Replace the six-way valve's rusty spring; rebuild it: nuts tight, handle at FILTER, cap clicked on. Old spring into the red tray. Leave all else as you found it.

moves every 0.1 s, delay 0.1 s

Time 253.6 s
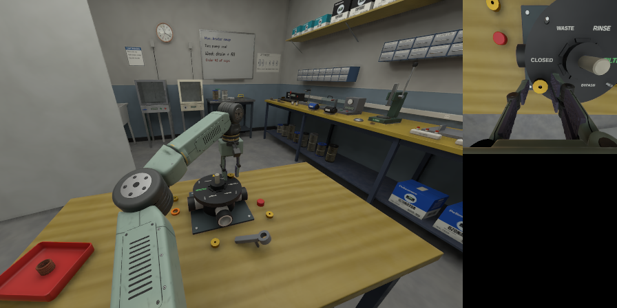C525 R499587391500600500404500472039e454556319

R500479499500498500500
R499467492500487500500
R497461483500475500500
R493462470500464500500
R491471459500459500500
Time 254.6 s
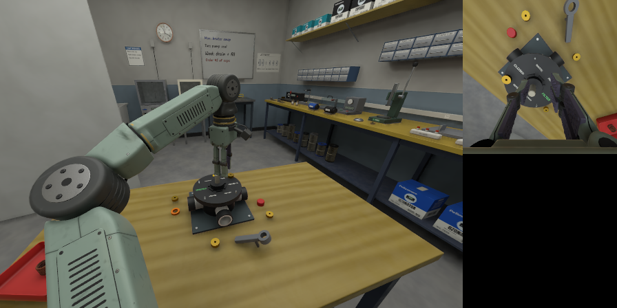C525 R494566364500600501466501406039e439540301

R490517449499455499500e469497460
R491527455499455499500e471506467
R492536461499455499500e472515474
R494543470499456499500e477517480
R495549477499456499500e480520485
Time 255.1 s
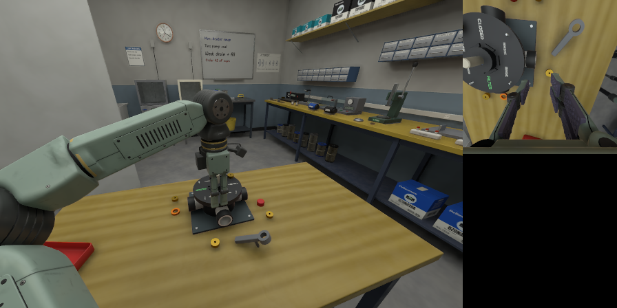C525 R489576340500600501543501410039e424540282

R497549486499459499500e485520492
R498548491499462500500e490514494
R500538495499473500500e494509496
R500525498500485500500e495512501
R500513500500494499500
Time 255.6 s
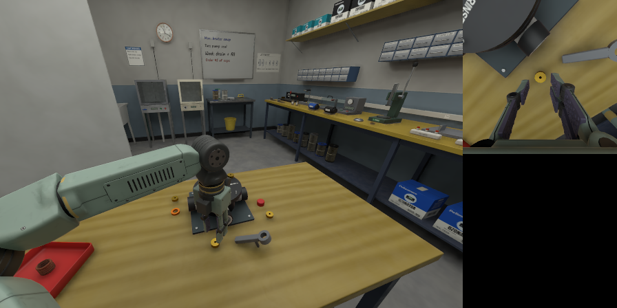C525 R487599333500600500590500456039e417548277

hold
R500500500500500500500
hold
R500501500
R500506500
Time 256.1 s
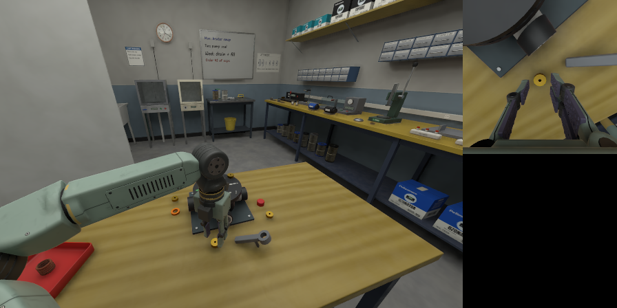C525 R487603333500600500592500461039e416551278

R500512500
R500517500
R500518500
R500512500
hold
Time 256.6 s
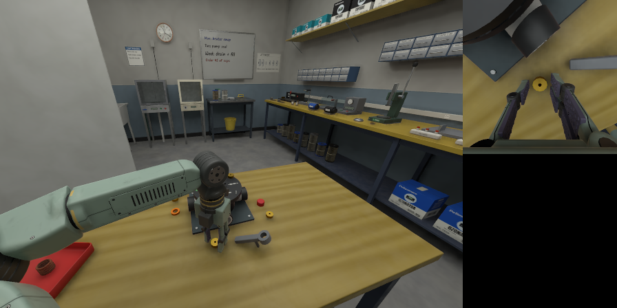C525 R487608333500600500592500461039e415553278

hold
R500500500500500500480
R500500500
hold
hold
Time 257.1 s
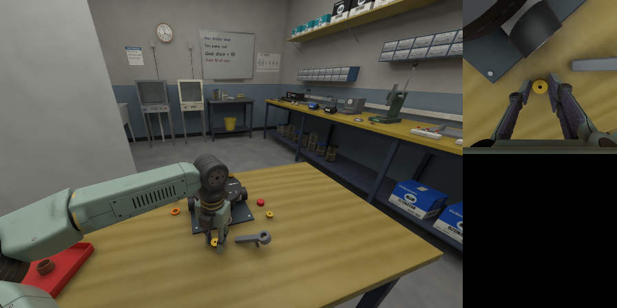C525 R487610333500600500592500461029e415553279

hold
hold
R500500500500500500494
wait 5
R500497500
R500492500500497500500
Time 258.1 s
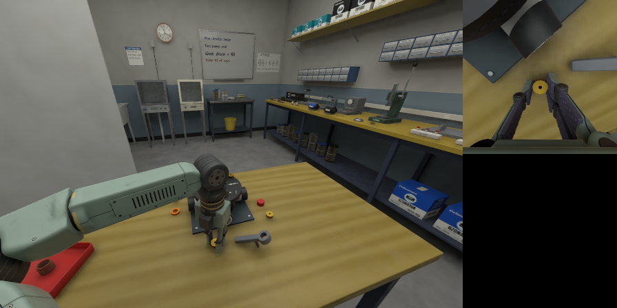C525 R487610333500600500592500461024e415553279

R500481501500484500500e502493498
R499470501500469500500e503492499
R499463502500456500500e506485498
R498461504500449500500e507482498
R497461507500445500500e508483499
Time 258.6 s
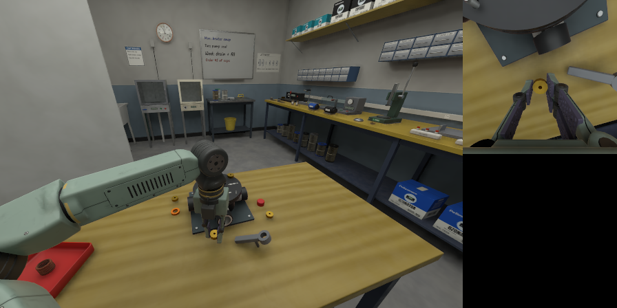C525 R487599333500600500600500497024e416549278

R496464510499446500500e510483501
R494466515499446500500e511487506
R492470521500446501500e510492511
R489481528500446501500e510494512
R487490533500446500500e510496513
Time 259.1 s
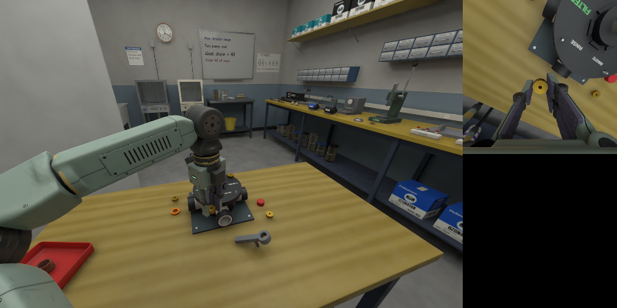C525 R484580340500600500559500581024e421542279

R486499535500446500500e509498513
R486505534501448501500e509495510
R489512526501459501500
R493514517501473501500
R497510508501487500500
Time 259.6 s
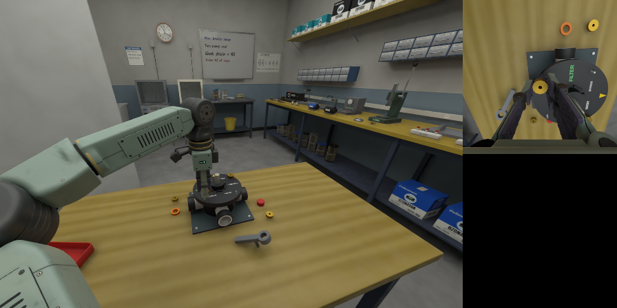C525 R478580356500600499472501596024e426540285

R499504503501495500500
hold
hold
R500502500
R500504500
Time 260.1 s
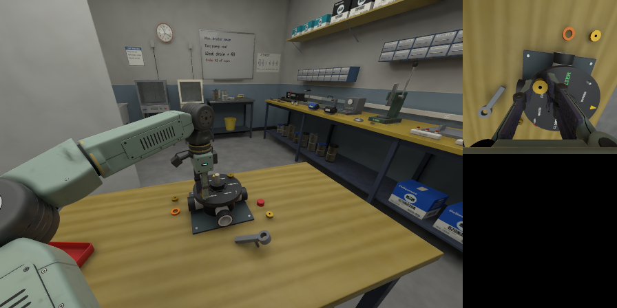C525 R477583358500600500461500592024e426540285

R500506499
R500506499
R500505500
R500504500
R500503500
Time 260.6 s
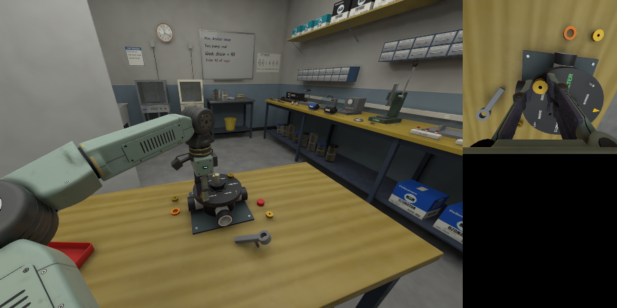C525 R477585358500600500461500592024e426540285

hold
hold
R500501500499506500500
R500501500499514500500
R500501500500532500500
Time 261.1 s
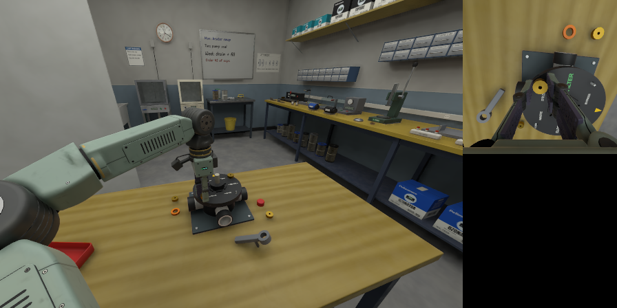C525 R477586358500600500466500594023e426541286

R500501500500548500500
R500501500499557500500
R500501500499559500500e495524512
R500501500500559500500
R500501500500560500500
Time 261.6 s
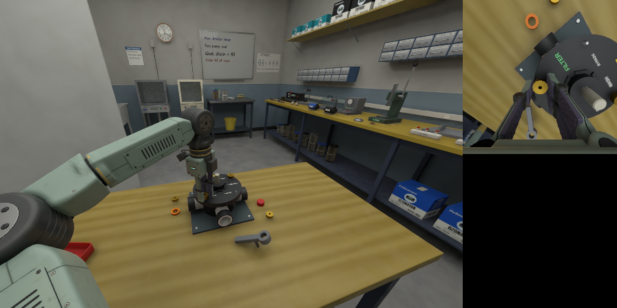C525 R477586358500600500550500587023e423549289

R500501500499559500500e500506503
R500501500499559500500e500501500
R500501499500560500500e500497498
R500501499500558500500
R500501499499558500500e500499500
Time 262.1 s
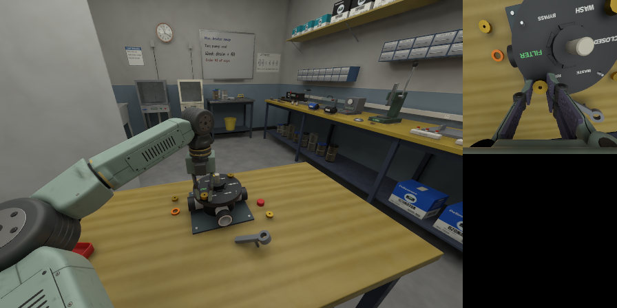C525 R477586359500600501600500501023e423553291

R500501499499559500500e500500500
R500501499500560500500e501495498
R500501499500559500500
R500501499500559500500e500500500
R500501499500559500500e500499500
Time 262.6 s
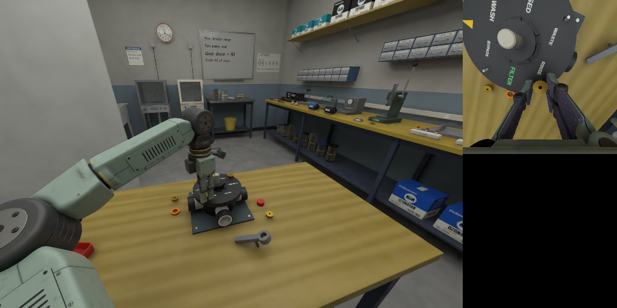C525 R477586359500600500551500414023e423553292

R499501499500559500500e500496498
R499501500500558500500e500500500
R499501500500558501500e500503502
R499501500500560501500e500500500
R499501500500559500500e500500500
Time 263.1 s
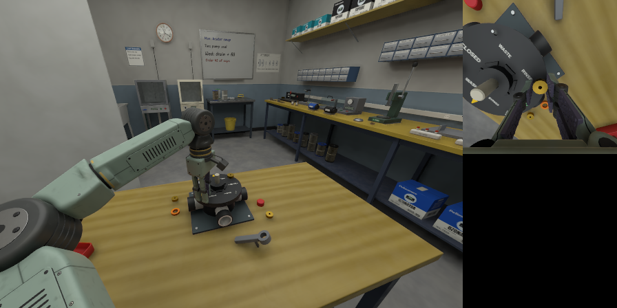C525 R477586358500600500452500412023e423553292

R499501500500558500500e500497498
R499501500500559500500
R499501500500557500500e500499499
R499501500500550500500e500498499
R500501500500539500500
